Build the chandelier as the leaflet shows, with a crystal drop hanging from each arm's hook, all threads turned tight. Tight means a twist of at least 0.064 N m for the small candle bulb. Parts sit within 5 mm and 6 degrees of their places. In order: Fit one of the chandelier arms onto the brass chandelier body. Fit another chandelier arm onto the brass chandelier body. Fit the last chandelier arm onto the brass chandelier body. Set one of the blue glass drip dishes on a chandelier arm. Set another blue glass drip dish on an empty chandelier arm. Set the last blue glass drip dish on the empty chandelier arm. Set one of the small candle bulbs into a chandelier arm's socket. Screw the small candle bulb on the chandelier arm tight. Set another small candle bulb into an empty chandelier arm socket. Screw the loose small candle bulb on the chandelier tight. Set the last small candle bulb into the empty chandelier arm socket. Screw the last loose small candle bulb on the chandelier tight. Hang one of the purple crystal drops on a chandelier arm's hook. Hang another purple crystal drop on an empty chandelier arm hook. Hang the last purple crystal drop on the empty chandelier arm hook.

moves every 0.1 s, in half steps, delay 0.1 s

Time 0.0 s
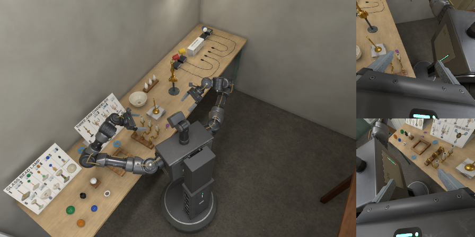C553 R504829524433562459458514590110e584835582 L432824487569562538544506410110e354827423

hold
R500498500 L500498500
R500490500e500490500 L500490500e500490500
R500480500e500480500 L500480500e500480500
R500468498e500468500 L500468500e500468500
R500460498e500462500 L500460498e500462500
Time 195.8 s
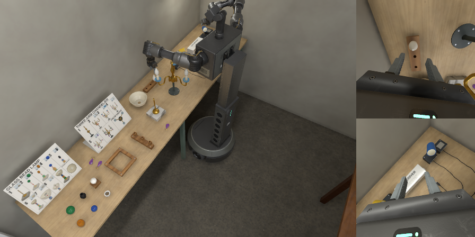C553 R556854813477577559594501535046e627776784 L428898688501600499558499419055e439794639

L498528498
hold
L500502500
hold
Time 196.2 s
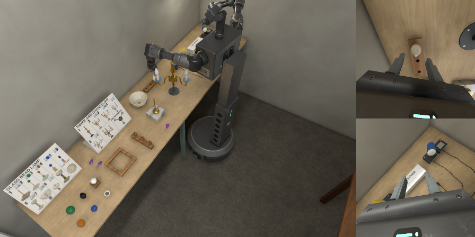C553 R556854812477577559594501535046e627776784 L428903689500600500557500418055e439797640

hold
hold
hold
L500518498
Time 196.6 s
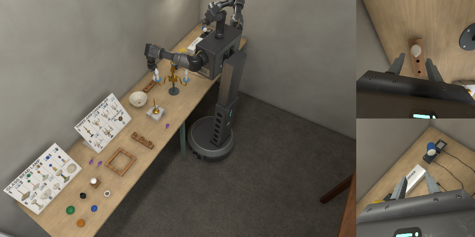C553 R556854813477577559594501535046e627776784 L428904689500600500557500418055e439797640

L500538498
L502554498
L500560502
L500562502e511560510
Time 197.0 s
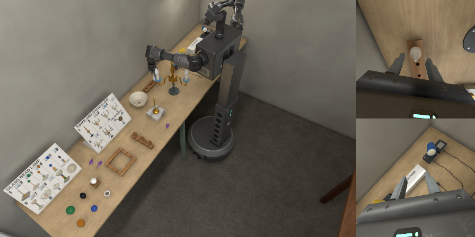C553 R556854813477577559594501535046e627776784 L428911689500600500558500418055e440802641

L500562500500500500500e513562508
L502554498e511556506
L500542498e513538508
L502526498500500500500
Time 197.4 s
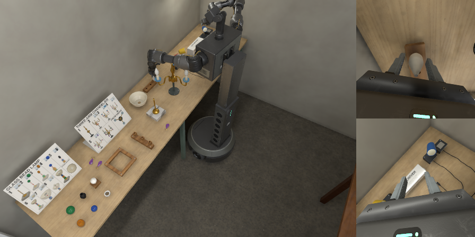C553 R556854813477577559594502535046e628777784 L428923689500600500557500418055e443813643

hold
hold
L500498500500500500495
hold
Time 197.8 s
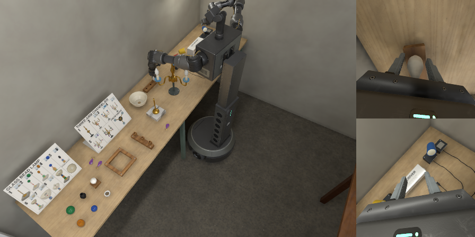C553 R556854813477577559594501535046e627777784 L428925689500600500557500418055e444816643

L498500500
L500500500500500500495
hold
L500500500500500500495
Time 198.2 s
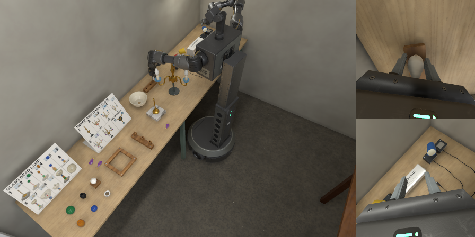C553 R556854813477577559594501535046e627777784 L428925689500600500557500418045e444816644

hold
L500500498500500500495
hold
L500500500500500500495
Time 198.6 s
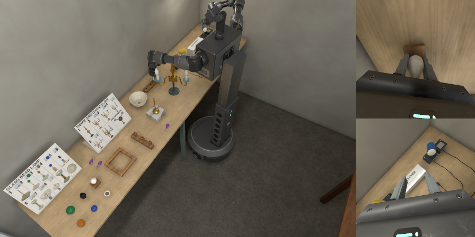C553 R556854813477577559594501535046e627777784 L428925689500600500557500418035e444816644

hold
hold
hold
L500500500500500500495
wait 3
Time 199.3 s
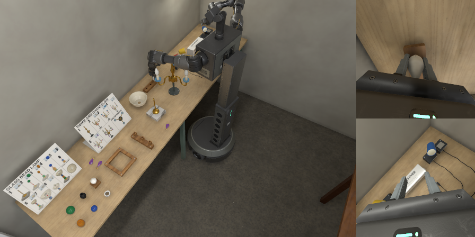C553 R556854813477577559594501535046e627777784 L428925689500600500557500418034e444816644

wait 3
L500478498
L502456500
L515432508502494498500
L534422515503486496500
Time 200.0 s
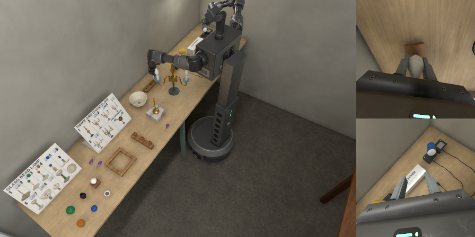C553 R556854813477577559594501535046e627777784 L429920689500600500558500418034e443813642

L550410521505476495500
L560404522505470495500
L562404519503466494500
L559406510499462496500
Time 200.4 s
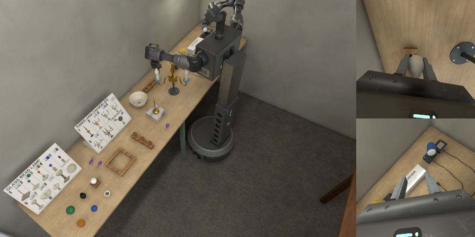C553 R556854813477577559594501535046e627777784 L439902693503600504571501429034e439802639

L552412501496458497500
L547418494494458499500
L545420492496458501500e500448498
L547422492496460501500e506436503
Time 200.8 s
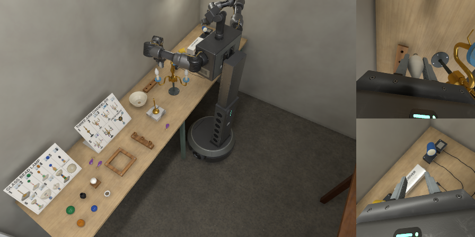C553 R556854813477577559594501535046e627777784 L450882693502600502589499455034e437789637

L549424493498460500500e510430503
L554428491498460500500e514428504
L552432491500462500500e512440502
L550440491500466500500e512452502
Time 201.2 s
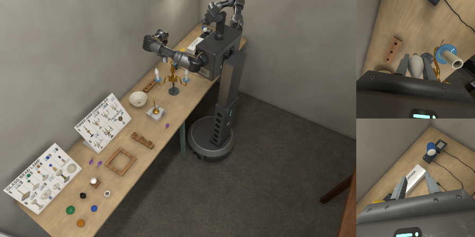C553 R556854813477577559594501535046e627777784 L460867691501600502598500481034e440776637

L545444492500468500500e516448504
L543448494502470500500e520444505
L541450498500472500500
L540454499498474500500
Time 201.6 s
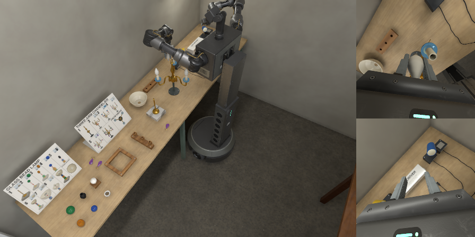C553 R556854813477577559594501535046e627777784 L469857690500600503600500502034e443765638

L540456505496478499500e526458518
L537462511494482499500e535452525
L533470513494486499500e535460527
L529480512494488499500
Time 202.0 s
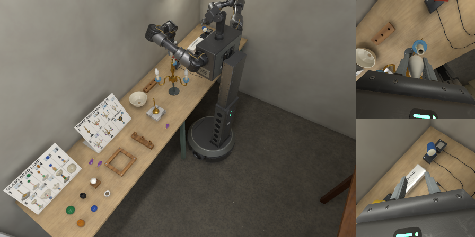C553 R556854813477577559594501535046e627777784 L476850691500600500599500515034e447759641

L519500509496492499500
L508516503
L500522500
L498516498
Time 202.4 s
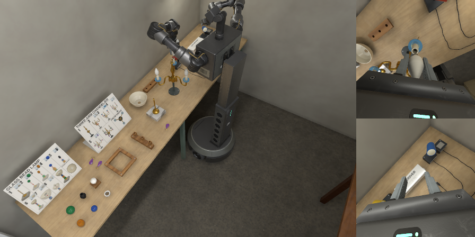C553 R556854813477577559594501535046e627777784 L479851693500600498598501519034e450758645

L500508498
hold
hold
hold
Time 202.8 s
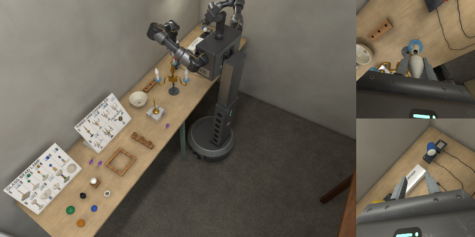C553 R556854813477577559594501535046e627777784 L479852693500600498598500519034e450759645

hold
L498502500
L498506502498498498500
L498510502
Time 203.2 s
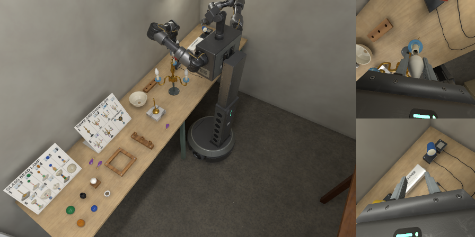C553 R556854813477577559594501535046e627777784 L479852693500600498598500519034e450759645

L498510502
L500510502
L500510500
L500512498
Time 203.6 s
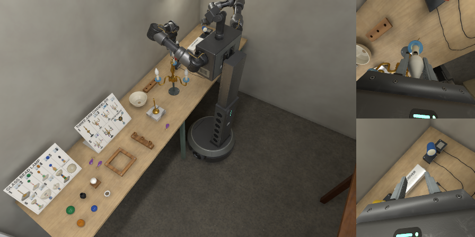C553 R556854813477577559594501535046e627777784 L479854693501600497598500520034e450761646

L500512498
L500512500
L500512500
L500512500
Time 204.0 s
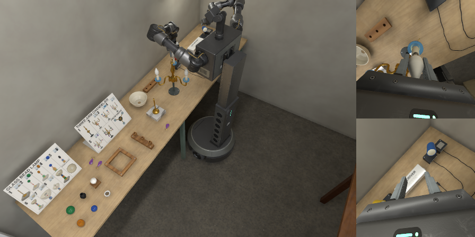C553 R556854813477577559594501535046e627777784 L479857693501600497598500520034e449763647

L500512498
L500508498
hold
hold
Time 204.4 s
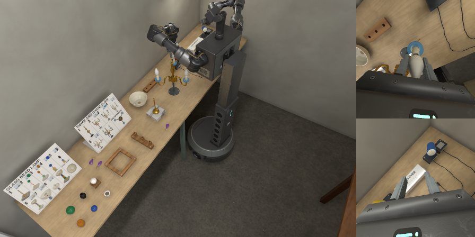C553 R556854813477577559594501535046e627777784 L479858693501600497598500520034e449764647

L500500500500542498507
L500502500501584496500
L500502500501606496500e510482503
L500500498501610496500
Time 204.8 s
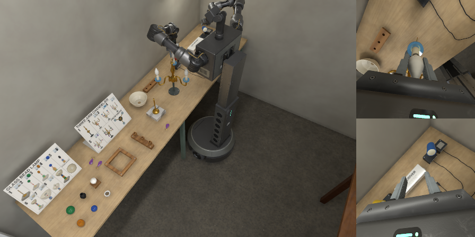C553 R556854813477577559594501535046e627777784 L479859693501600497597498475034e450762647

L500500498501610496500
L500500498501610496500
L500502500501610496500
L500502500503610496500e512482502
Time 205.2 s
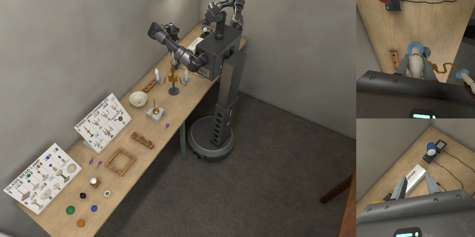C553 R556854813477577559594501535046e627777784 L479859693501600496560496420034e452760648

L500500500503610494500
L500500498503610496500
L500500500503610496500
L500502500501604496511
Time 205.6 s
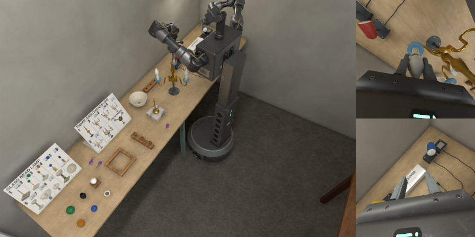C553 R556854813477577559594501535046e627777784 L479859693501600497488497401034e454756648

L498502500500568498500
hold
hold
L500500500500492500500
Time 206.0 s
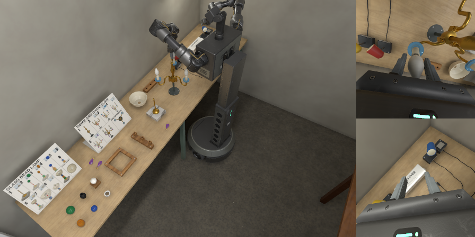C553 R556854813477577559594501535046e627777784 L479859693501600496451497413045e455755649

L500500500500456500500e496502497
L500500500500414502500
L500498500499388504500
L500500500499384504500
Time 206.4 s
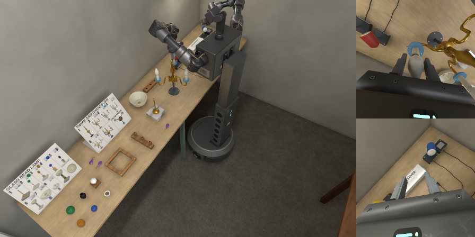C553 R556854813477577559594501535046e627777784 L479859693502600496487497401045e454756648

L500500498497384504500
L500500498497384504500
L500500500499382504500e492510497
L500500500499384506500
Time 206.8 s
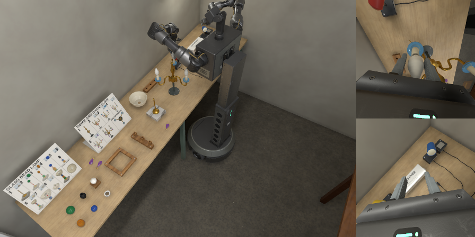C553 R556854813477577559594501535046e627777784 L479859693502600496563496423045e452760648

L500498500497386504500
L500500500497382504500
L500500498497382504500
L500500498499384504500
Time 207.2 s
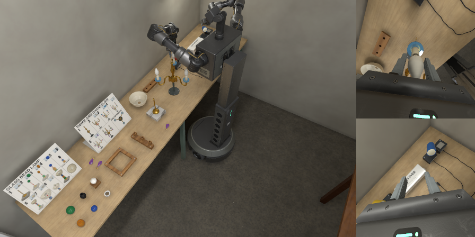C553 R556854813477577559594501535046e627777784 L479859693502600496600498493045e450763647

L500500500499384504500
L500502500497384504500e496514501
L500500500497384504500e502500502
L502500500497384504500e506490503
